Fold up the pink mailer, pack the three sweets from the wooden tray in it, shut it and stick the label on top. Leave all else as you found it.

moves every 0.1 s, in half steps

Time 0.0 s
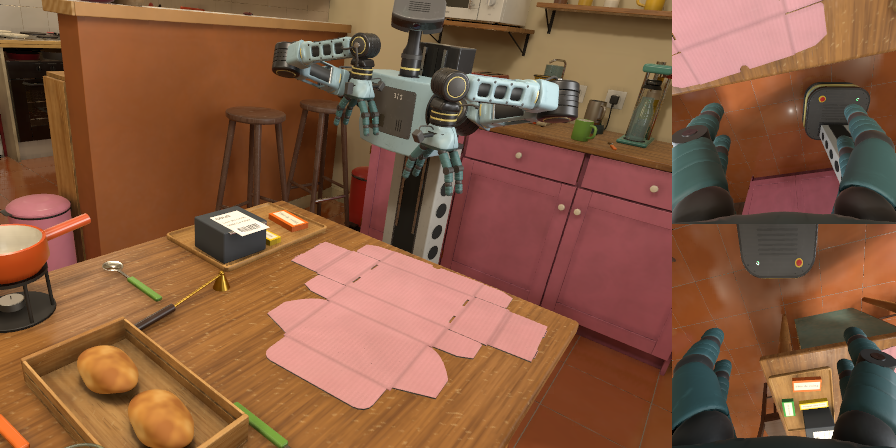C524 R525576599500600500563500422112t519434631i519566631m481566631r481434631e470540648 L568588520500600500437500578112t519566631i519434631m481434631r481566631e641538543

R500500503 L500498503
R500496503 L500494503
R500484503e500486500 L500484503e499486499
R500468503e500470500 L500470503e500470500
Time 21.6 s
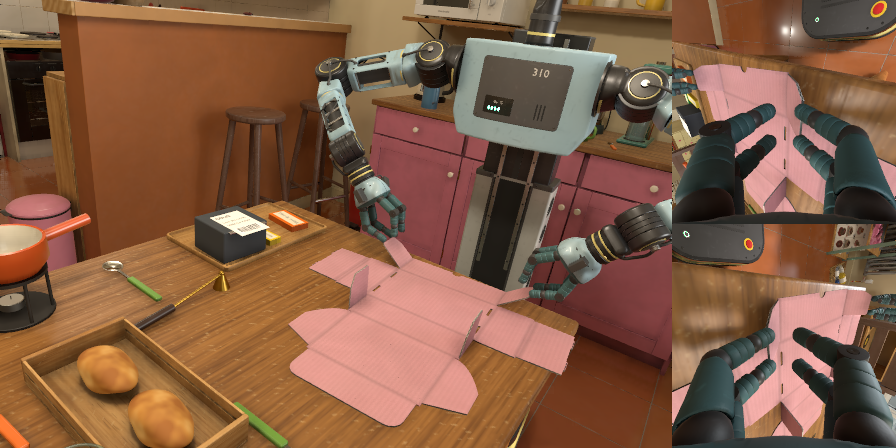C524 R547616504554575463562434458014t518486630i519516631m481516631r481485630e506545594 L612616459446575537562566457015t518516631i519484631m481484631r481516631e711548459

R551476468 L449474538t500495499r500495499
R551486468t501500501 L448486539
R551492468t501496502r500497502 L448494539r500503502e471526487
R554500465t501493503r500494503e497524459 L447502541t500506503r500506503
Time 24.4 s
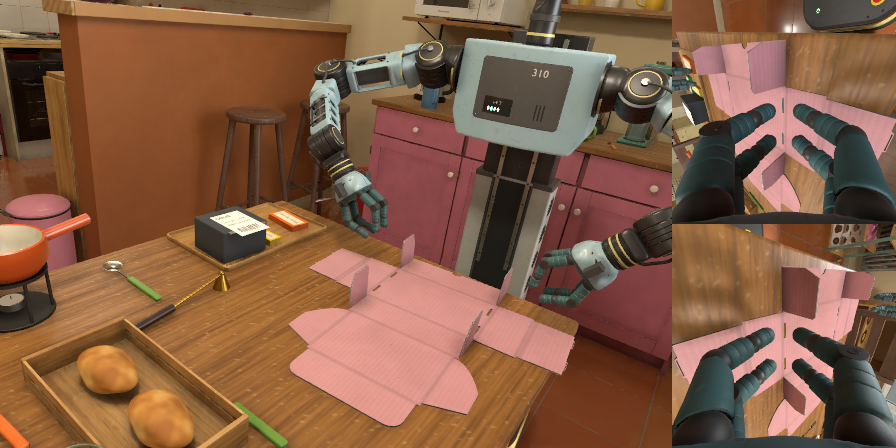C524 R534612499556574462561433458016t519484631i519516631m481516631r481484631e506545592 L612612446445574538561567458016t519516631i519484631m481484631r481516631e708548457

R380554501e499520472 L543554388
R381554500 L543554388
R388552501 L539552395
R421536501 L528538425
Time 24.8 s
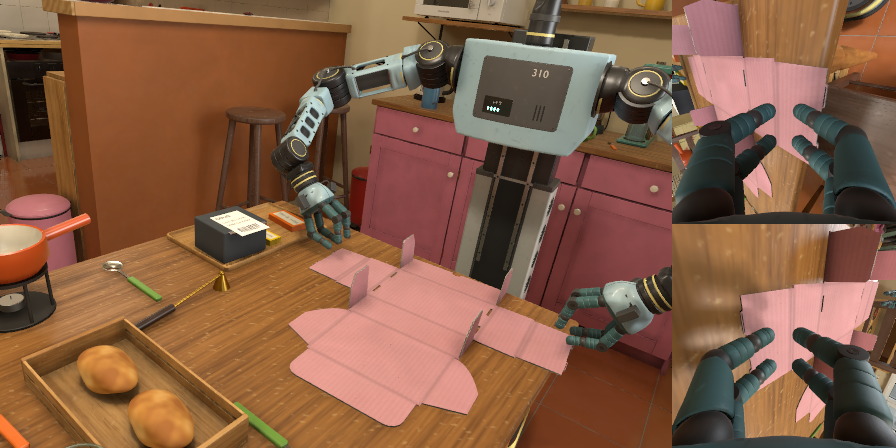C524 R512622499556574462561432459016t519484631i519516631m481516631r481484631e506549586 L620622425444574538561568458016t519516631i519484631m481484631r481516631e703554455

R458520502
hold
hold
L501500501
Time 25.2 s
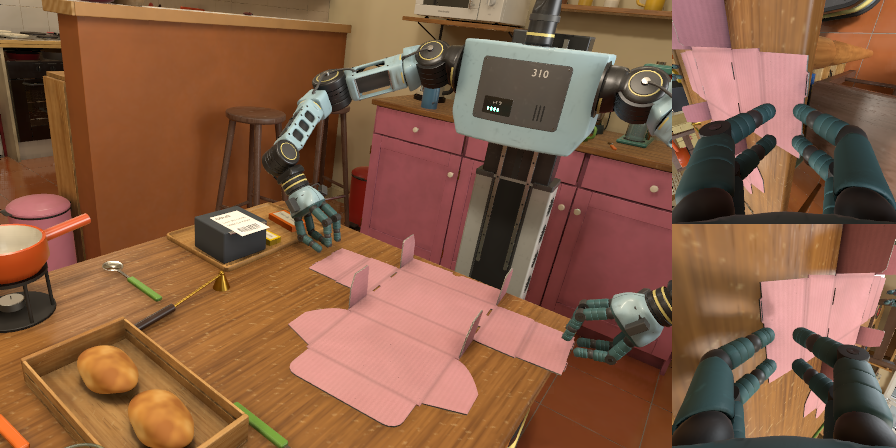C524 R509624499556574462561433458016t519484631i519516631m481516631r481484631e506551584 L621624422445574538561567458016t519516631i519484631m481484631r481516631e700556454

hold
hold
hold
L500500500
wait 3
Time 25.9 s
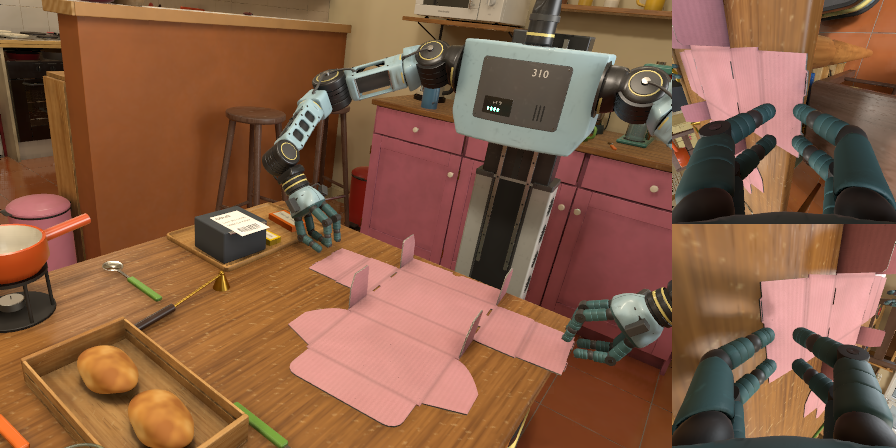C524 R509624499555574462561433458016t519484631i519516631m481516631r481484631e506551584 L621624422445574538561567458016t519516631i519484631m481484631r481516631e700556454

hold
R503518500 L500516503e491500495
R504532498 L497532503e484510496
R507532495 L493530505
R511518494 L490518508
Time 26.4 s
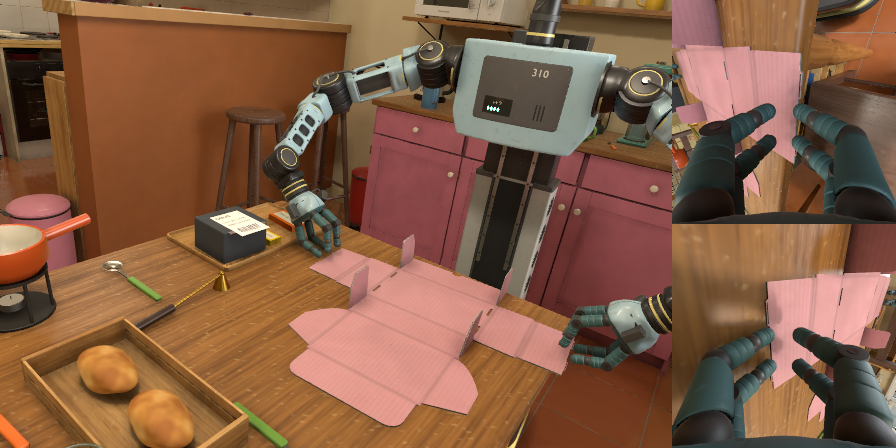C524 R509627499556574462561433458016t519484631i519516631m481516631r481484631e506553582 L620628422445574538561567458016t519516631i519484631m481484631r481516631e698557454

R512506492 L489506509
R513498495 L491498510
R511492497 L493490507
R510484495 L495482506
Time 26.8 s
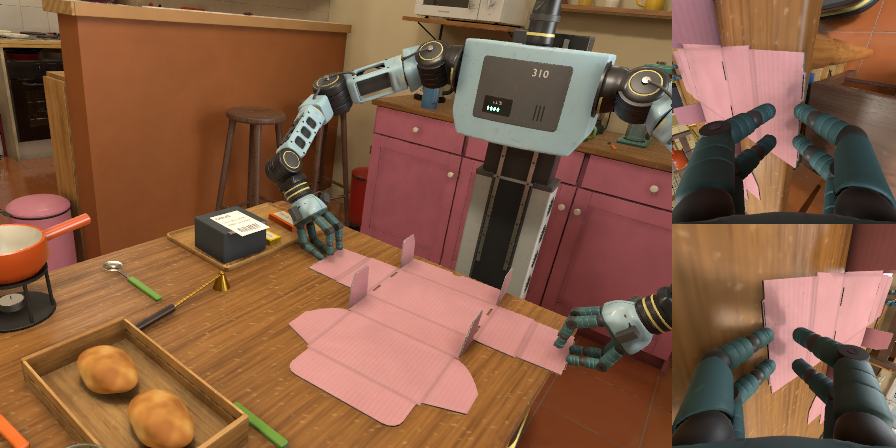C524 R511628498555574462562433458018t519482631i519516631m481516631r481483631e506553582 L619628423445575537562567458017t519517631i519484631m481484631r481517631e698557454

R510472495t500502500 L492472506
R511462494t500503500r500503500 L489462509r500498500
R519454491t500504500r500504499 L482454514t500496500r500497500
R526452486r500505499 L478452518t500495499r500495499
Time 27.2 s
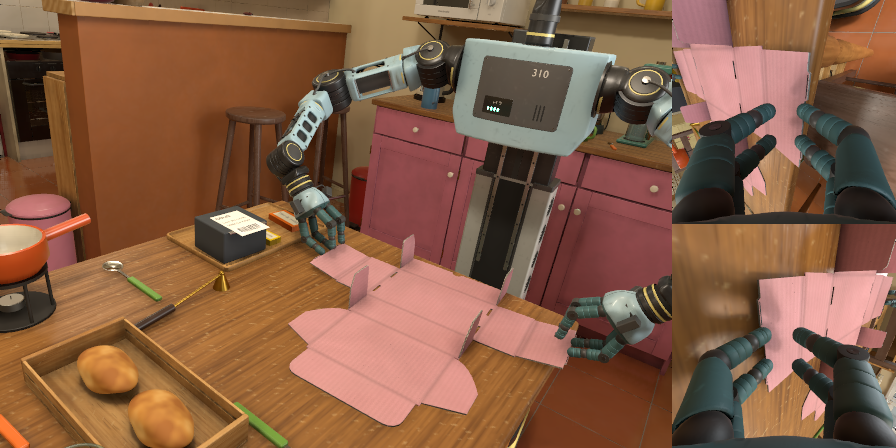C524 R511623497555575463562434458020t519480632i519516631m481516631r481480632e506551584 L618623424445575537562566458019t519520632i519484631m481484631r481520632e700555453

R532454480t500506499r500507499 L470452524t500494499r500494499
R540456474t500507498r500508498 L463456529t500492498r500493499
R545464471t500508498 L458464532t500492498r500493498
R547474470r500507498 L456474533t500493499r500494499
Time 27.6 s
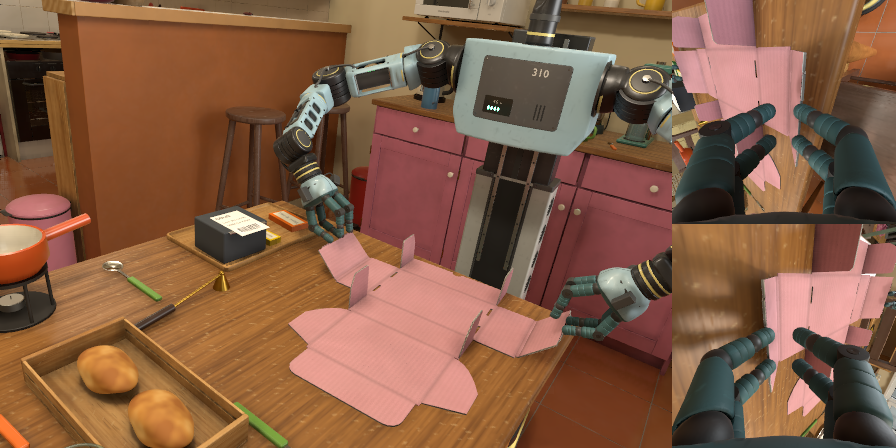C524 R516614494554575463562434458014t519486630i519516631m481516631r481485630e505548584 L614614426446576537562566457014t519515630i519484631m481484631r481514631e701552453

R537486477t500503500 L464488527
R518494489t500503501i500495500m500495500r500503501 L484496515t500497501i500505500m500505500r500496501
R478506518500500500500t500500502r500501502 L523508486500500500500t500500502r500500502
R441518544501500501500m500495500r500500502 L562520459499500499500m500505500
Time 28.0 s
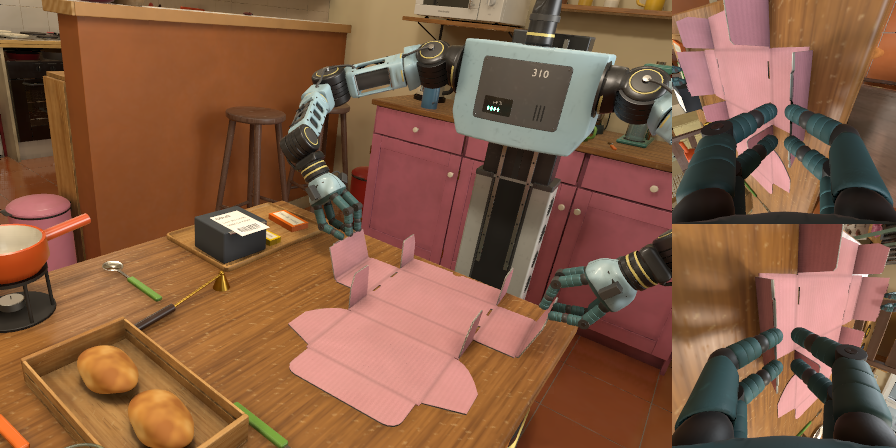C524 R519612492555575463562433458007t519491629i519515631m481515631r481491629e505548584 L610613429445575537562566458006t519508629i519486631m481486631r481508629e700553453

R419540559505500507500t500503499i500492497m500492497r500504498e501492514 L582540445495500493500t500498499i500508497m500508497r500495498
R421558557506500511500t500514493i500479489m500478489r500520490 L583556448492500490500t500501500i500502500m500502500r500501500
R445574542506500511500t500499500i500499500m500499500r500499500 L558572463492500490500
R471576523t500496502i500503502r500496502 L532576480
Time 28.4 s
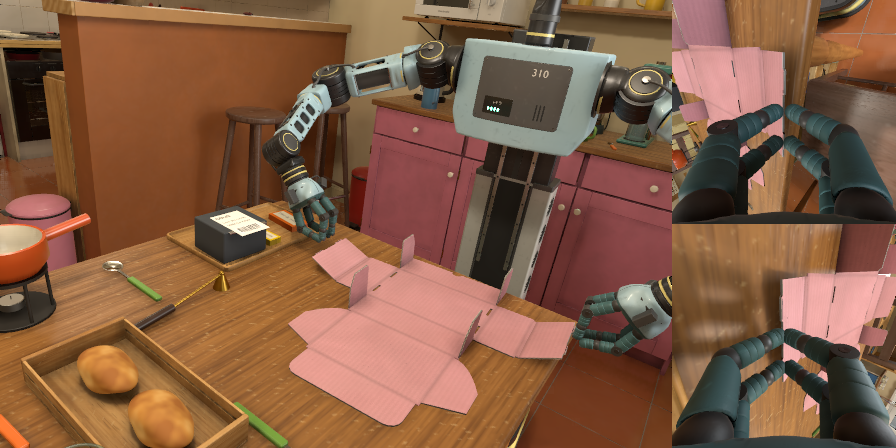C524 R507620500552577464564437456000t519495629i519506628m481506629r481495628e505548585 L622620421448578536564563456001t519509630i519491630m481491630r481507630e701553454

R500558503500500500500 L503560500500500500500t500501501r500502501
R517532491494500492500 L486532512506498508500e482518499
R529500483491500486500 L475500521509498514500
R534478480489500485500 L469476526509500514500
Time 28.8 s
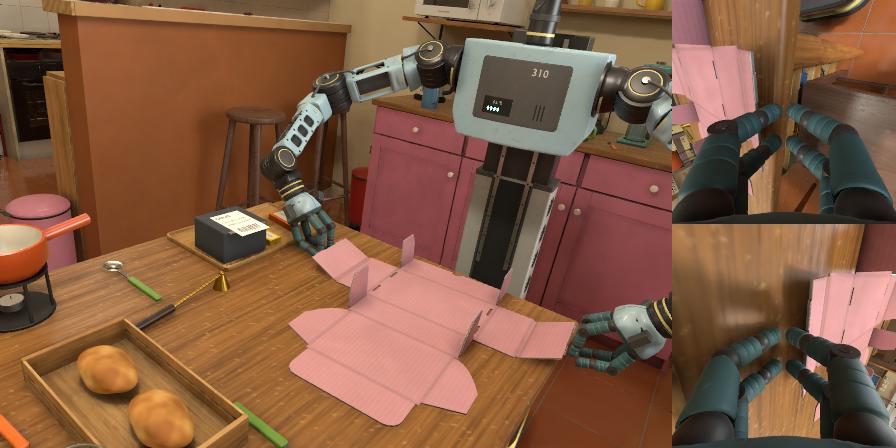C524 R506629500553577464563436457003t519490631i519509631m481509631r481491630e506553583 L623629420447577536563564457004t519510631i519490631m481490631r481510631e698557454

R543456474 L460456532506500511500
R551440465t500498500i500503501m500504501r500497501 L449442538t500502500i500497500m500497500r500502500
R563430457i500504501 L440432545i500496500m500496500
R571426451t500496500i500506501m500507501r500496501 L431426548t500503500i500494501m500494500r500504500
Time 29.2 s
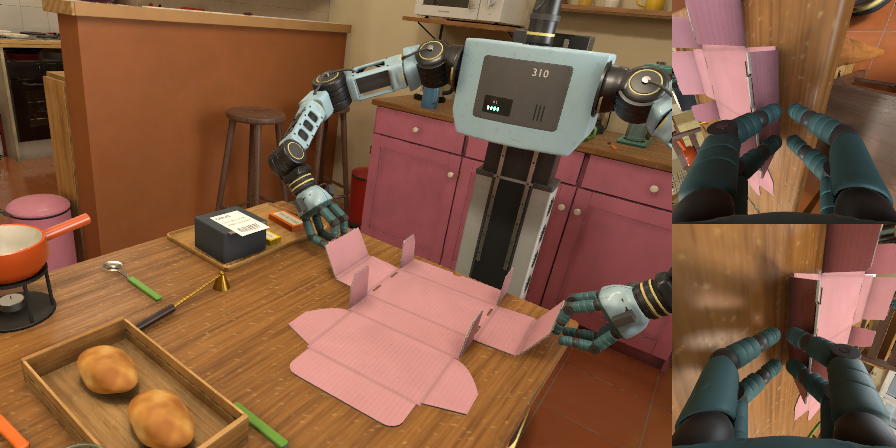C524 R515620495557572461560431459005t519489631i519510631m481510631r481489631e506551583 L614620426443572539560569459006t519512631i519490631m481490631r481511631e700555454

R578432450i500506501m500506501r500497500 L423430554i500494501m500494500
R581440447t500495500i500508500m500508500r500495500e492490476 L419440559t500504500i500492501m500492500r500505500
R582452445i500508500m500508500 L419452559i500492501m500492501e471502484
R578464447i500507500m500507500 L425464556t500503500i500492501m500493501
